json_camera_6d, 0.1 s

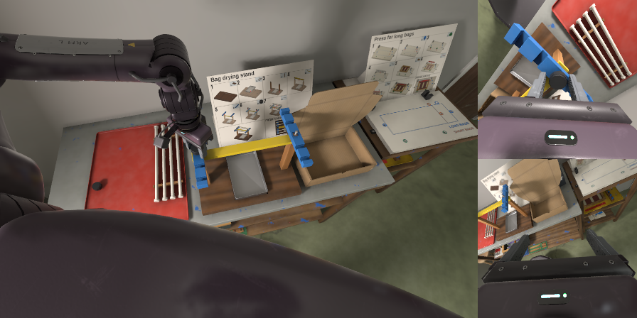R 580 170 363, -21 -33 92, 96 9 25, 110. L -124 -28 633, 0 50 87, -80 -51 30, 43. Base. Head 17 60. Camera 805, 0 -50 -87
{"right": {"position": [0.580, 0.170, 0.363], "rotation": [0.161, -0.942, -0.296, 0.965, 0.088, 0.248], "gripper": 0.110}, "left": {"position": [-0.124, -0.028, 0.633], "rotation": [-0.594, 0.697, -0.403, -0.805, -0.515, 0.296], "gripper": 0.043}, "base": [0.000, 0.000, 0.000], "head": [0.301, 1.050]}

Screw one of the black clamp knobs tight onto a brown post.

{"right": {"position": [0.580, 0.170, 0.363], "rotation": [0.161, -0.941, -0.296, 0.965, 0.087, 0.247], "gripper": 0.110}, "left": {"position": [-0.123, -0.029, 0.633], "rotation": [-0.588, 0.700, -0.405, -0.809, -0.509, 0.293], "gripper": 0.029}, "base": [0.000, 0.000, 0.000], "head": [0.300, 1.050]}
